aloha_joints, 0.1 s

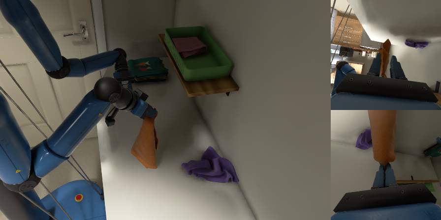R joints -21 -7 136 1 -87 -7, 461 -65 1147, 62 25 -74, -46 89 -8, 7. L joints 32 7 76 58 -113 -111, 421 221 978, 3 -90 -44, 100 3 0, 28. Torso joints 842. Base. Camera 304 -658 1759, 24 68 -70, 96 -27 7
[0.553, 0.125, 1.325, 1.013, -1.975, -1.929, 0.30, -0.372, -0.129, 2.381, 0.011, -1.518, -0.130, 0.08, 0.842, 0.000, 0.000, 0.000]

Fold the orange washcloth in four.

[0.553, 0.126, 1.324, 1.013, -1.974, -1.929, 0.30, -0.459, -0.168, 2.393, 0.000, -1.421, -0.067, 0.07, 0.842, 0.000, 0.000, 0.000]
